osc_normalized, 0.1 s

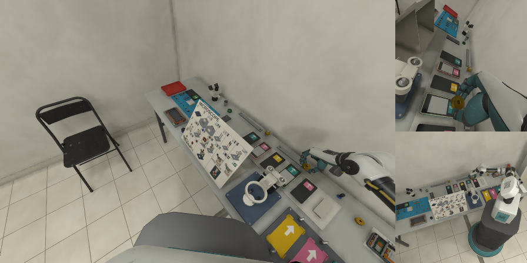R 418 -447 201, 0 0 -100, 93 37 0, 25, tips 15 24 125, 24 64 125, 6 64 125, -10 42 58, -22 41 53. Base. Camera 68 2 783, 65 7 -76, 10 -99 0

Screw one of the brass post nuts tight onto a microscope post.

[-0.010, 0.093, 0.023, -0.003, -0.001, 0.116, 0.79, 0.000, 0.000, 0.000, 0.000, 0.000, 0.000, 0.000, 0.000, 0.000, 0.000, 0.000, 0.000, 0.000, 0.000, 0.000, 0.000, 0.000, 0.000]
